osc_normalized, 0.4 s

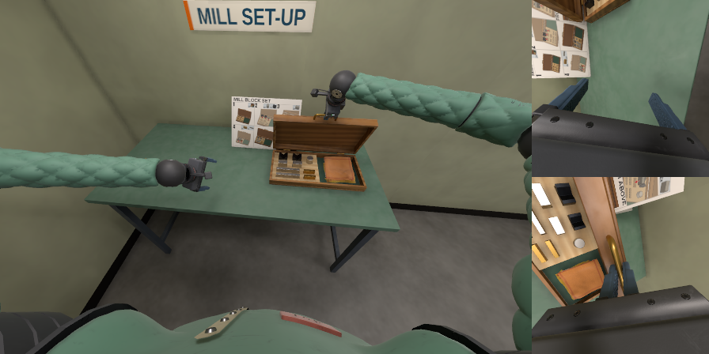R 922 -234 1169, 53 -3 -84, 84 -5 54, 10. L 645 270 1036, 66 -25 -71, -66 25 -70, 108. Base. Head 3 47. Camera 143 5 1584, 67 4 -74, 5 -100 0

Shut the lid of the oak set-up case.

[-0.261, 0.014, -0.095, -0.001, -0.081, -0.002, 0.87, 0.000, 0.000, 0.000, 0.000, 0.000, 0.000, -0.95, 0.000, 0.000, 0.000, 0.000, 0.000]
